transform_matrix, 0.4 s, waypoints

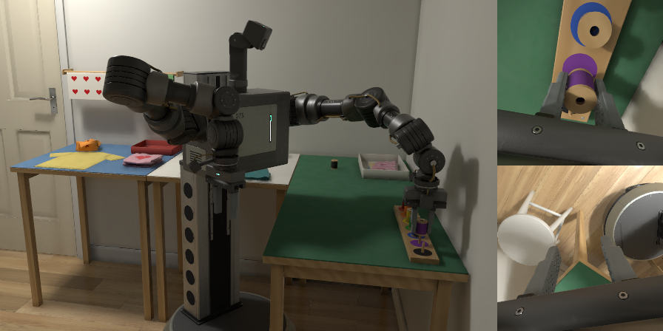R 389 -325 907, 0 0 -100, -100 0 0, 51. L 681 165 822, 0 0 -100, 78 62 0, 31. Base. Camera 1306 -1040 1332, -73 63 -25, 65 76 1
right matrix: -0.002 -1.000 -0.002 0.389 -1.000 0.002 -0.004 -0.325 0.004 0.002 -1.000 0.907; gripper: 0.051
left matrix: -0.620 0.784 -0.002 0.681 0.784 0.620 0.002 0.165 0.002 0.000 -1.000 0.822; gripper: 0.031
base: 0.000 0.000 0.000

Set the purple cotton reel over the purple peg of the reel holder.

left matrix: -0.620 0.785 -0.002 0.681 0.785 0.620 0.001 0.165 0.002 0.000 -1.000 0.811; gripper: 0.022
